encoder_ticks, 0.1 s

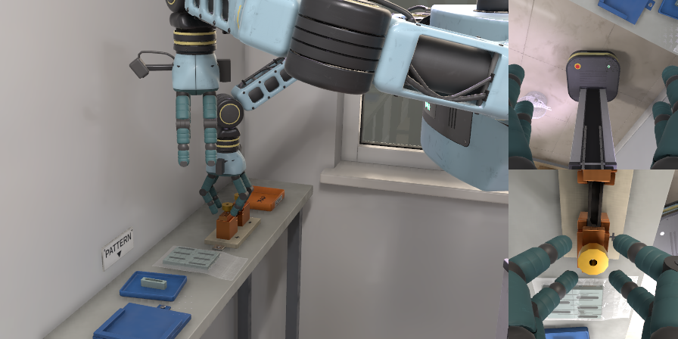R joints 91 76 -121 89 91 -59 -147, 426 -466 83, 0 0 -100, -94 35 0, 34, tips 18 -25 131, 19 24 131, -19 23 131, -19 -22 131. L joints 103 13 -88 78 -78 97 -23, 485 1 359, 0 0 -100, 0 -100 0, 112, tips 19 66 131, 19 -66 131, -19 -66 131, -19 66 131. Torso joints 787. Base. Camera 478 938 618, -8 -95 -30, -100 8 1
3078,2907,666,3056,3084,1376,376,34,18,-25,131,19,24,131,-19,23,131,-19,-22,131,3221,2191,1045,2937,1155,3153,1781,112,19,66,131,19,-66,131,-19,-66,131,-19,66,131,787,0,0,2048

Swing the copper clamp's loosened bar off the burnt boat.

3070,2897,656,3043,3085,1392,420,30,19,-23,131,19,23,131,-19,23,131,-19,-22,131,3221,2191,1046,2937,1156,3154,1781,112,19,66,131,19,-66,131,-19,-66,131,-19,66,131,786,0,0,2048
